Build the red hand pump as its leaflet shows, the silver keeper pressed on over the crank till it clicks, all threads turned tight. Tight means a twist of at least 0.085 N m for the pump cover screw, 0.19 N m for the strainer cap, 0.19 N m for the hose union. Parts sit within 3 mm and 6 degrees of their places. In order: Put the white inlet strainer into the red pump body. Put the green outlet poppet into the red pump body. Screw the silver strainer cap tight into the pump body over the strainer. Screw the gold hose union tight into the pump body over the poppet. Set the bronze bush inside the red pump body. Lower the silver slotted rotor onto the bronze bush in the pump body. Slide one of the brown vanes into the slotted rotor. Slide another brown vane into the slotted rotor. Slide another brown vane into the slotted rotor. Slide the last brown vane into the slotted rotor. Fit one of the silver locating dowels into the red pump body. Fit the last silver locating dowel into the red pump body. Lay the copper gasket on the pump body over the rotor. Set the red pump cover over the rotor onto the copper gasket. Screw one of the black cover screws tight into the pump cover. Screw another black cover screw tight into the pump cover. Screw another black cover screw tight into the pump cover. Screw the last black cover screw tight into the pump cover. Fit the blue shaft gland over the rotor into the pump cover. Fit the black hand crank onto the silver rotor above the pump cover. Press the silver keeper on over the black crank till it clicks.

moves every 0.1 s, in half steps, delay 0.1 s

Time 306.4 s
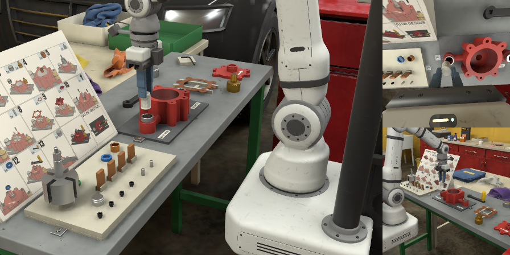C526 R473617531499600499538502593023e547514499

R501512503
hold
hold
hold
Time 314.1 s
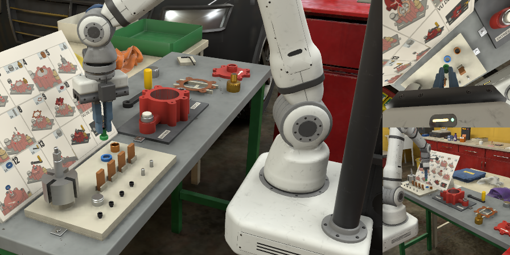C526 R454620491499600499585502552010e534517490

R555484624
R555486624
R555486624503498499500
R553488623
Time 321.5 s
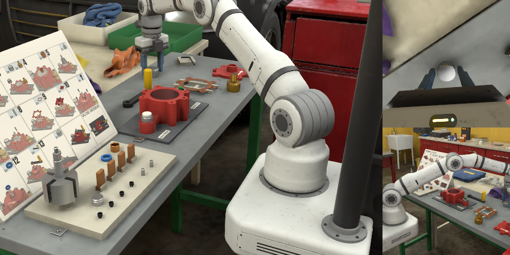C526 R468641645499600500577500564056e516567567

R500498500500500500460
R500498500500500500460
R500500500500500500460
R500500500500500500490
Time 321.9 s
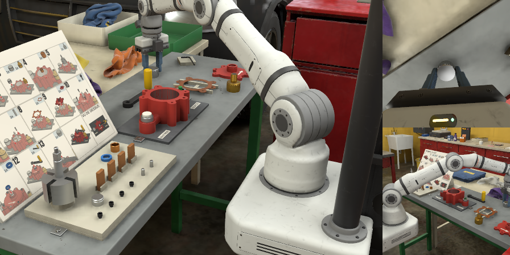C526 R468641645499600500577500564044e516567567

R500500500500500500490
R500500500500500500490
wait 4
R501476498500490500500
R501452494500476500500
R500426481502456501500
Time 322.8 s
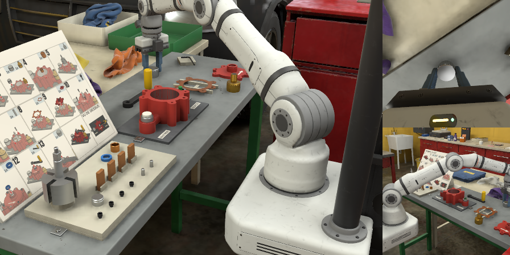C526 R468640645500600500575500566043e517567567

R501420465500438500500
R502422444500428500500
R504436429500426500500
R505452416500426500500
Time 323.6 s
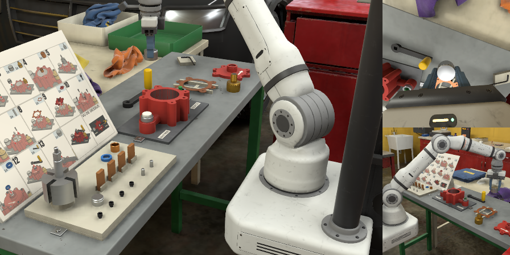C526 R469617621499600501494499600043e523540547

R505490402500426500500
R504492403498426499500
R504494403498426499500
R504496403498426499500
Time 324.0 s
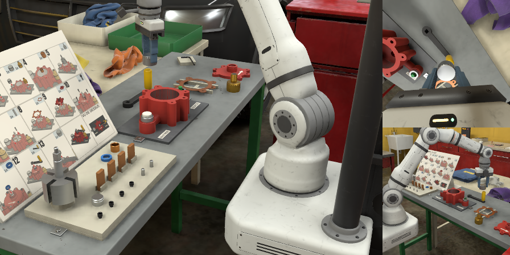C526 R470615601499600501445499584043e528529533

R505498402500426500500
R506498403500426500500
R506500403500426500500
R504502403500426500500
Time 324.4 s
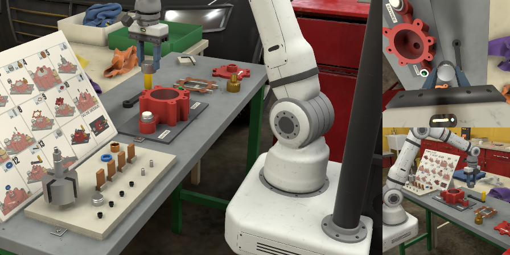C526 R471615581499600501411499545043e533522521

R504502403498426499500
R504504403498426499500
R505506404498426499500
R504510403499426502500
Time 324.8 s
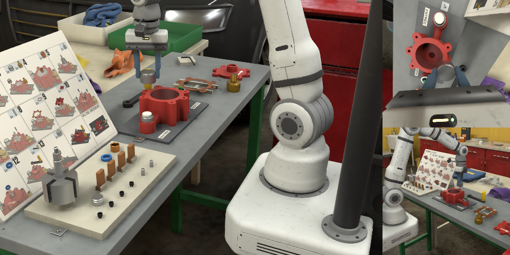C526 R471616562499600501400499495043e538518511

R505510404499426502500
R505516409500428500500
R503522415498434499500
R501528437498450499500
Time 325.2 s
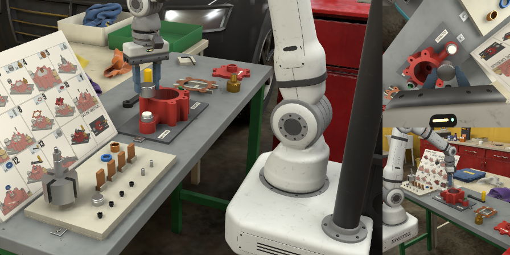C526 R472619542499600501416499446043e543515503

R503530462499468502500
R501520484499484502500
hold
hold
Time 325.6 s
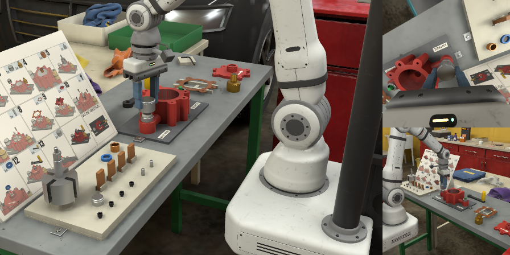C526 R473624533499600500433499426043e543515501

hold
hold
R502502501
R502506501
R503510499
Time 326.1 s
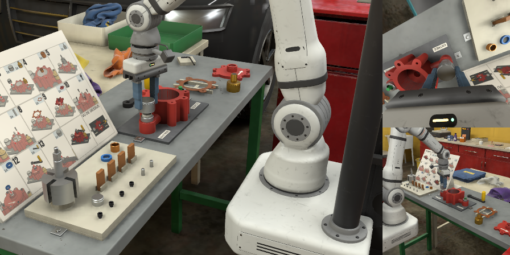C526 R473625533499600500433499426043e543515501

R500510500
R500510500
R500512500
R501512498
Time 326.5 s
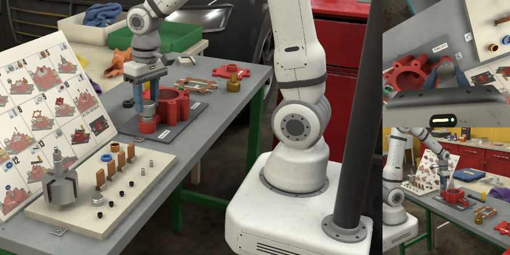C526 R473627533499600500433499426043e542515501

R501512498
R500510500
R500510500
hold
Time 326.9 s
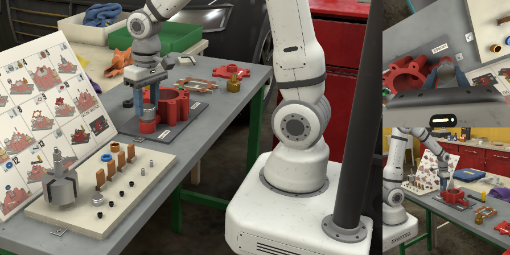C526 R473629533499600500433499426043e541516502

hold
R500502500500546500500
R500502500500592500500
R500502500498616499500
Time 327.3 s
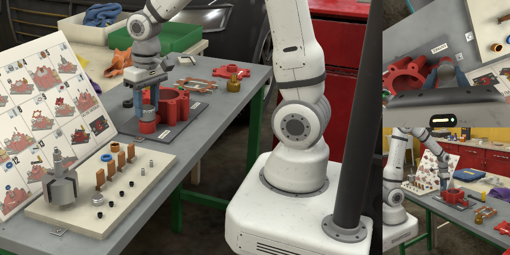C526 R473630533499600500426499432043e540516502

R500502500498618499500
R500502500498620499500
R500502500500620500500
R500502500500620500500
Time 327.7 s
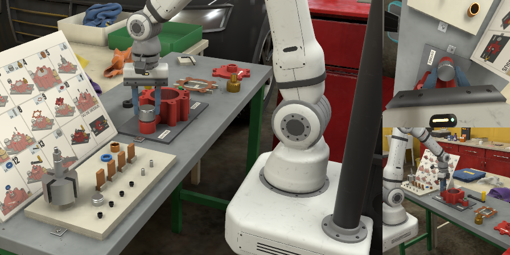C526 R473630533499600500400499507043e540516502

R500502500498620499500
R500502500498620499500
R498502499498620499500
R498502499498620499500
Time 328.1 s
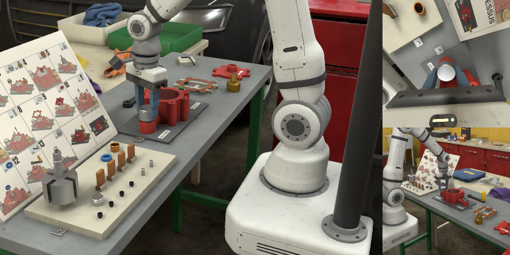C526 R473630533499600500438499578043e540516502

R498502499498620499500
R498502499498618499500
R497502501497618501500
R499502502499620502500
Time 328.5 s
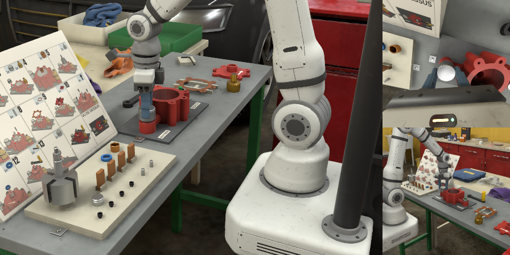C526 R473630533499600500515500599043e540516502

R499502502499620502500
R499502502499620502500
R499502502499620502500
R499502502499620502500
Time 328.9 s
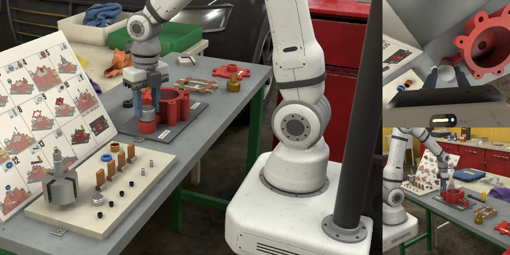C526 R473630533499600500583501556043e540516502

R499502502499618502500
R499502502499618502500
R499502502499620502500
R501502503499620502500
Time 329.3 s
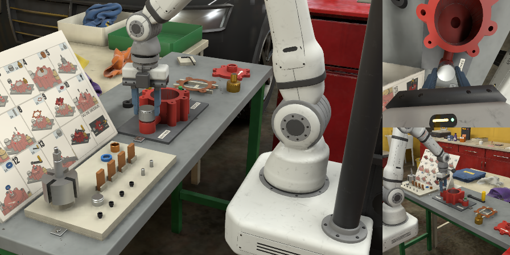C526 R473630533499600500597501477043e540516502

R501502503500620500500
R501502503500620500500
R502502501500620500500
R502502501500620500500
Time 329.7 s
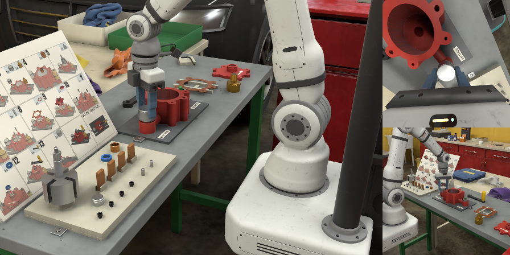C526 R473630533499600500549500413043e540516502

R502502501500612500500
R502500501500572500500
R502500501500530500500
hold
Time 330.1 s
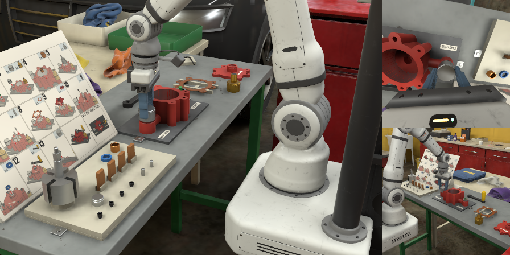C526 R473630533499600500480500402043e540516502

hold
R502502501500454500510
R502502501500408500507
R502502501500382500500
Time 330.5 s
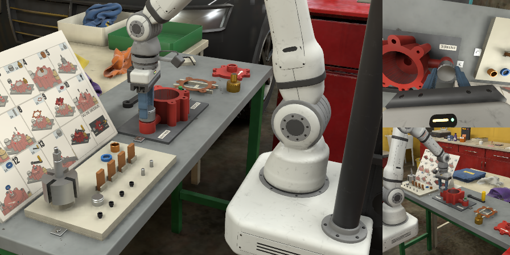C526 R473630533499600500486500401043e540516502

R500500500500378500500
R500498500500378500500
R500498500502380501500
R500500500502380501500
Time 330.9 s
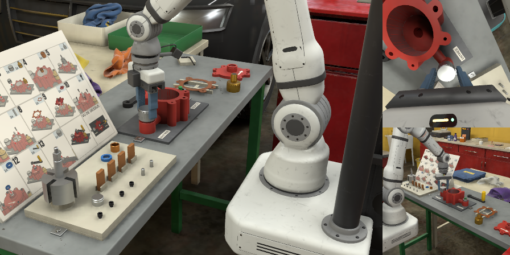C526 R473630533499600500564501423050e540516502

R500500500500380500500
R500500500500380500500
R500500500500380500500
R500500500500380500500
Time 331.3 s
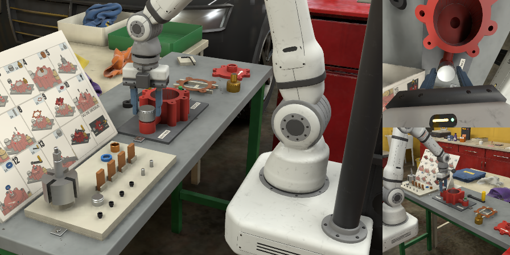C526 R473630533499600500600501496050e540516502

R500500500500380500500
R500500500500380500500
R500498500502380501500
R500498500502380501500
